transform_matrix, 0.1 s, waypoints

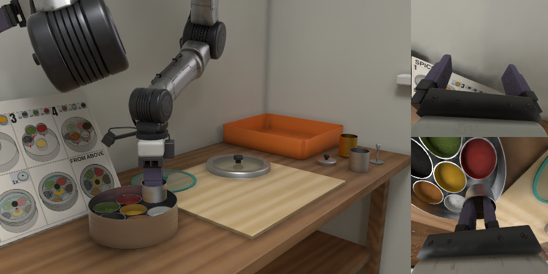R 51 -71 91, 0 -1 -100, 63 -77 0, 17. L 281 80 441, 95 14 -27, 18 -98 12, 94. Base. Camera -601 572 429, 60 -76 -25, -79 -62 0
right matrix: 0.774 0.634 0.000 0.051 0.634 -0.774 -0.006 -0.071 -0.004 0.004 -1.000 0.091; gripper: 0.017
left matrix: 0.250 0.184 0.951 0.281 0.168 -0.975 0.145 0.080 0.954 0.124 -0.275 0.441; gripper: 0.094
base: 0.000 0.000 0.000

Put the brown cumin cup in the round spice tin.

right matrix: 0.782 0.623 -0.001 0.051 0.623 -0.782 -0.004 -0.071 -0.003 0.003 -1.000 0.082; gripper: 0.019
left matrix: 0.250 0.184 0.951 0.281 0.165 -0.976 0.145 0.080 0.954 0.120 -0.274 0.440
